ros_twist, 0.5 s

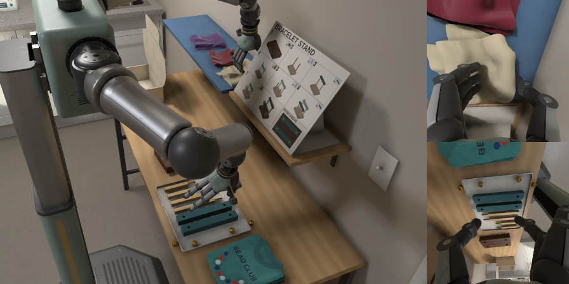R 374 -309 206, 0 27 -96, -100 1 1, 60, tips 0 -40 145, 23 102 130, 0 38 146, -23 103 129. L 722 183 366, 9 1 -100, 100 0 9, 60, tips 0 39 145, 23 -38 146, 0 -38 147, -23 -38 147. Base. Camera -17 -1105 1113, 33 72 -61, 92 -39 3

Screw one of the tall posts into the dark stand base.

right_twist: {linear: {x: 0.000, y: 0.000, z: 0.000}, angular: {x: 0.00, y: 0.00, z: 0.00}}
right_gripper: {position: 0.061}
right_thumb: {thumb_x: 0.000, thumb_y: 0.000, thumb_z: 0.000}
right_index: {index_x: 0.000, index_y: 0.000, index_z: 0.000}
right_middle: {middle_x: 0.000, middle_y: 0.000, middle_z: 0.000}
right_ring: {ring_x: 0.000, ring_y: 0.000, ring_z: 0.000}
left_twist: {linear: {x: 0.002, y: 0.002, z: 0.046}, angular: {x: 0.00, y: -0.06, z: 0.00}}
left_gripper: {position: 0.061}
left_thumb: {thumb_x: 0.000, thumb_y: 0.000, thumb_z: 0.000}
left_index: {index_x: 0.000, index_y: 0.000, index_z: 0.000}
left_middle: {middle_x: 0.000, middle_y: 0.000, middle_z: 0.000}
left_ring: {ring_x: 0.000, ring_y: 0.000, ring_z: 0.000}
cmd_vel: {linear: {x: 0.000, y: 0.000}, angular: {z: 0.000}}
